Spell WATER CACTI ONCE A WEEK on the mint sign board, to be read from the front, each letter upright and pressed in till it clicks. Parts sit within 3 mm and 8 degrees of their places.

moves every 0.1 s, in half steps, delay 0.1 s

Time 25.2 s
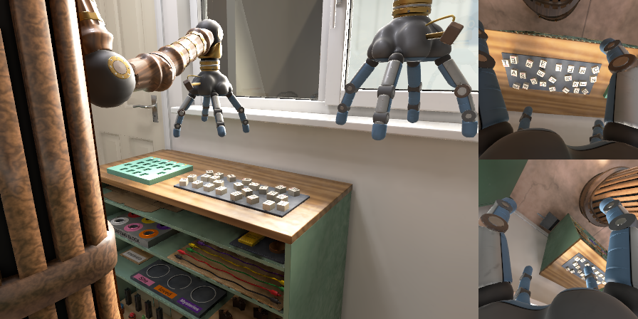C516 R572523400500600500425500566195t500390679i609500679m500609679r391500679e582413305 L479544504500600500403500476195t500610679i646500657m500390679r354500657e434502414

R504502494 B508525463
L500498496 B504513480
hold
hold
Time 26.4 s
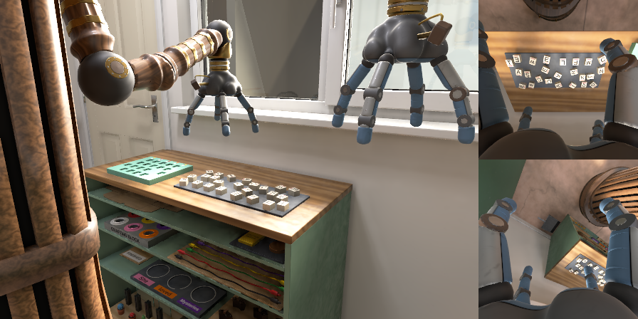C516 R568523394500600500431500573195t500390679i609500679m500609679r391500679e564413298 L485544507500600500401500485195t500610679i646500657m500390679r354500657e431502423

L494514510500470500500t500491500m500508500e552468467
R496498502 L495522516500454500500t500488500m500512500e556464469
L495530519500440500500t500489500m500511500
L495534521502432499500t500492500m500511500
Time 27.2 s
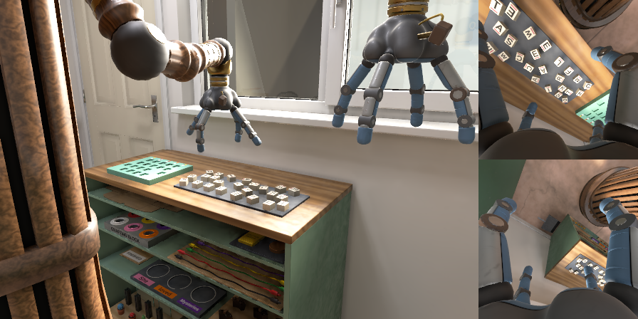C516 R568523394500600500431500573195t500390679i609500679m500609679r391500679e564413298 L484557514500600499445499417159t500591679i646500657m500413679r354500657e451489415

L495540521502430499500t500492500m500511500
L495540521502430499500t500492500m500511500e533480514
L494540522502430499500t500492500m500512500e533482518
L492540523500430500500t500492500m500512500e542474522
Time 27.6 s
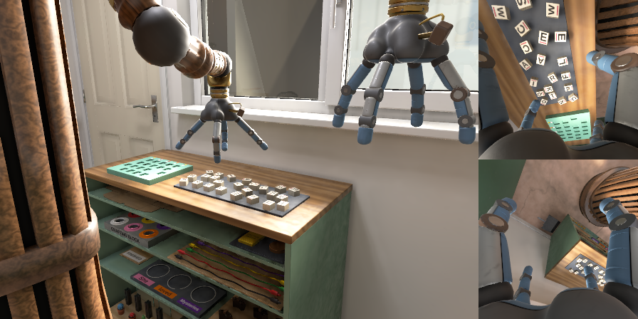C516 R569523394500600500431500573195t500390679i609500679m500609679r391500679e564413298 L484566519500600500497500400136t500582679i646500657m500426679r354500657e461483418

L494538522500428500500t500492500m500512500
L494538522503428501500t500492500m500512500
L495540521502430499500t500492500m500512500
L495540521502430499500t500489500m500512500
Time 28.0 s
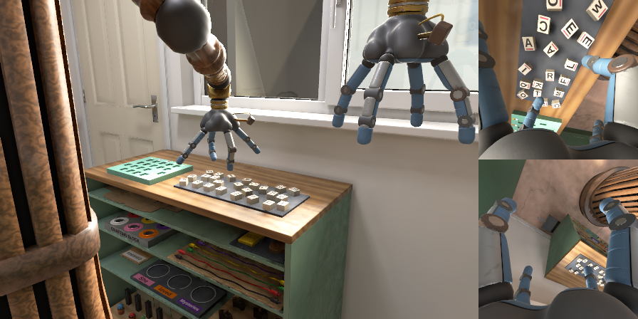C516 R569523394500600500431500573195t500390679i609500679m500609679r391500679e564413298 L483576524500600500551500414112t500572679i646500657m500440679r354500657e471477424

L494538522502430499500t500488500m500513500
L495536519500436500500t500488500m500513500
L495532516500446500500t500487500m500513500
L497524511502462499500t500487500m500513500
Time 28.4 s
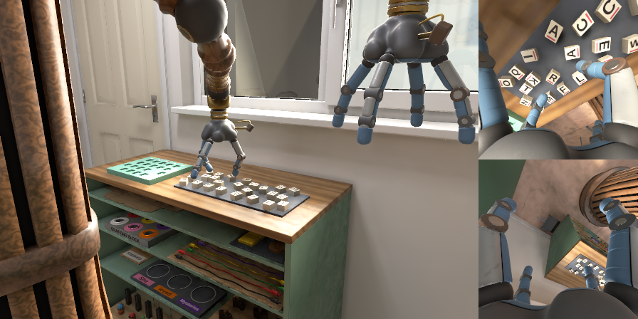C516 R568523394500600500431500573195t500390679i609500679m500609679r391500679e564413298 L482585528500600499587500451084t500558679i646500657m500455679r354500657e479471434

L497518506502476499500t500487500m500506500
L496514502500488500500t500487500m500506500
L496510500t500487500
L497506499t500496498i499500501m500508497r501500501
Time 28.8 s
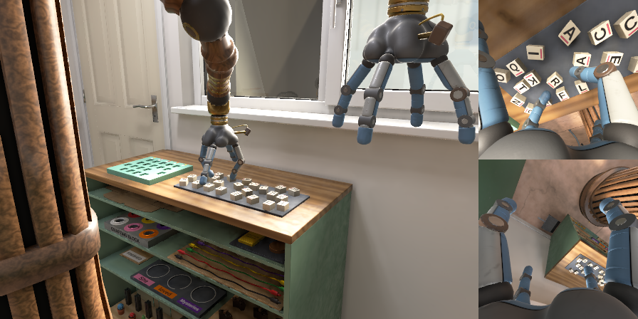C516 R568523394500600500431500573195t500390679i609500679m500609679r391500679e564413298 L482589530500600500594500466058t500542679i646500657m500464679r354500657e481470438

Lt500487494i495500505m500521490r505500504
Lt500499499i500500499m500501499r501500500
L496498502t500490497i497500502m500510496r503500502
Lt500485494i495500504m500516491r506500505
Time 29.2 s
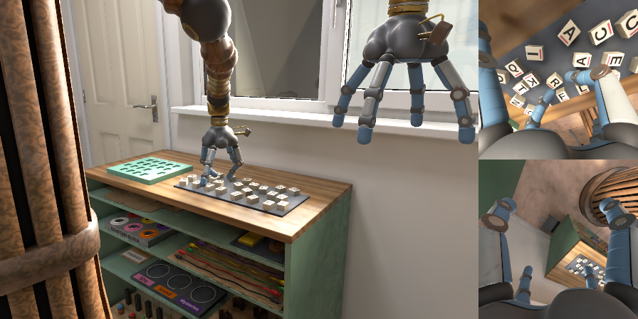C516 R568523394500600500431500573195t500390679i609500679m500609679r391500679e564413298 L482589530500600500594500466037t500532676i643500660m500476675r357500660e481470438

Lt500481491i492500506m500524486
Lt500508504i504500497m500487506r496500497
Lt500515508m500477511
Lt500512508m500478512
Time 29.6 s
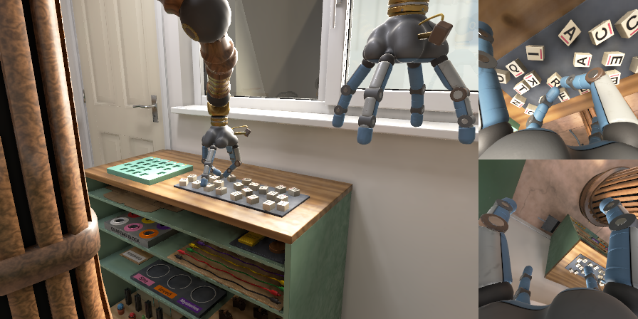C516 R568523394500600500431500573195t500390679i609500679m500609679r391500679e564413298 L482589530500600500594500466020t500524674i641500662m500484671r359500662e481470438

L501500497
L507502496t500497499
L509504495
L507504496500502500500t500501500
